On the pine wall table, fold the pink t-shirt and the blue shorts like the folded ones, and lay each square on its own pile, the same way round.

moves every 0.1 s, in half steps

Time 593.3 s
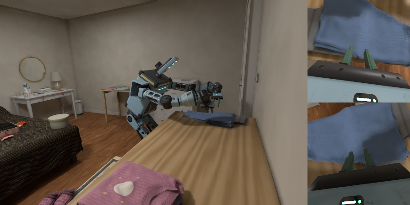C514 R619615607538581546583492445031e523585597 L646615649474581447416509554033e607582733

hold
hold
hold
hold
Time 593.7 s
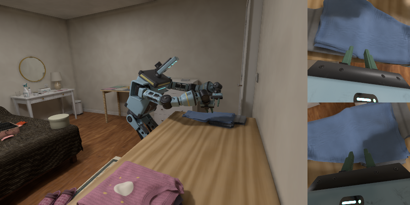C514 R619614607538580546583491445031e523585597 L646614649474581447416509554033e607582733

hold
R490500512498500501503 L488500509501500497500
R482500526494500502504 L476500516503498497500
R475500535492500501500 L466502524504498494500
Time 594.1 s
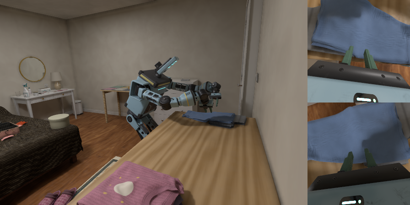C514 R617614611537582543583490446035e521587596 L642614651476582448416510554033e608585738

R470498539492500501500 L461500526506498493504
R463500544493500503500 L453502529506498493500
R460500547491500504504 L448500531506498493500
R457502551488500502500 L445502536507498491500
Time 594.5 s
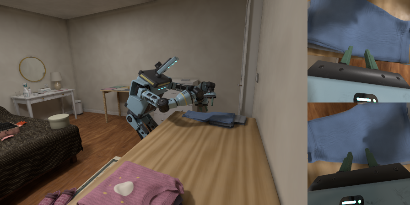C514 R609614620536586537583488446039e516591592 L632614658482585451416513552037e609589750

R454500554488498502503 L442500537507498491505
R450500554488498502500 L440500538507498491500
R446500555489500504503 L438500539509498490500
R444502554487500505500 L436500540509498490500
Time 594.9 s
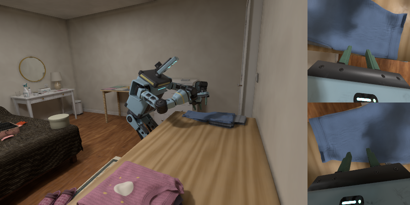C514 R597614632535589528584484447045e512593589 L619614666490589456416516552042e610592760

R443502552486500503500 L433502538510498492500
R442504550488500502500 L433504538510498492500
R441506546490500502500 L435506538507498491503
R442510544490500502500 L439510536505496492500
